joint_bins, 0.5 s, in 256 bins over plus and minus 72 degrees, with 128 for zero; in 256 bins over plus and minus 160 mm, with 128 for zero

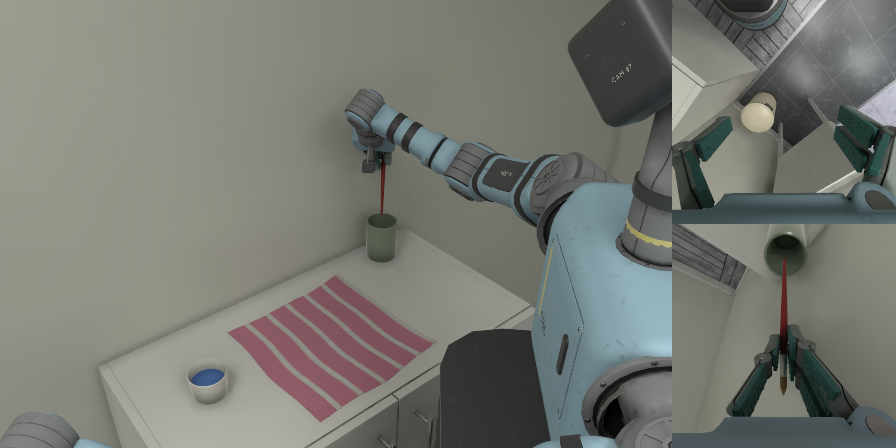R joints 35 61 62 10 -94 63, 318 -739 253, -11 -65 -75, 99 -13 -3, 9. L joints 65 0 45 0 -110 0, 552 212 196, 0 0 -100, 0 100 0, 120. Torso joints 399. Camera 246 520 871, 12 -84 -53, -99 -13 -2

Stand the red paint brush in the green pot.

128 129 127 129 129 130 0 128 128 128 128 128 128 255 128
